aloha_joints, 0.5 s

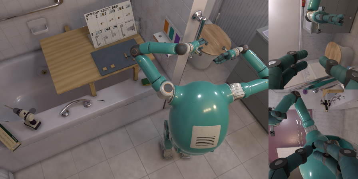R joints 44 81 6 119 -12 73 -68, 329 -163 1056, -37 93 -7, 4 -6 -100, 0, tips 0 -9 146, 12 10 147, -12 6 146. L joints 133 68 -37 136 -92 66 -123, 356 -37 1185, 47 -79 -39, -20 34 -92, 21, tips 0 20 145, 12 -19 146, -12 -18 146. Torso joints 338. Base. Camera -680 500 2329, 52 -4 -85, -5 -100 2
[2.313, 1.183, -0.650, 2.367, -1.608, 1.151, -2.142, 0.17, 0.000, 0.020, 0.145, 0.012, -0.019, 0.146, -0.012, -0.018, 0.146, 0.761, 1.414, 0.102, 2.081, -0.213, 1.277, -1.189, 0.00, 0.000, -0.009, 0.146, 0.012, 0.010, 0.147, -0.012, 0.006, 0.146, 0.338, 0.000, 0.000, 0.000]

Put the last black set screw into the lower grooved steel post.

[2.246, 1.225, -0.628, 2.335, -1.577, 1.116, -2.247, 0.17, 0.000, 0.020, 0.145, 0.012, -0.019, 0.146, -0.012, -0.019, 0.146, 1.070, 1.289, -0.204, 1.940, -0.342, 1.257, -1.168, 0.00, 0.000, -0.006, 0.145, 0.012, 0.006, 0.145, -0.012, 0.007, 0.145, 0.338, 0.000, 0.000, 0.000]
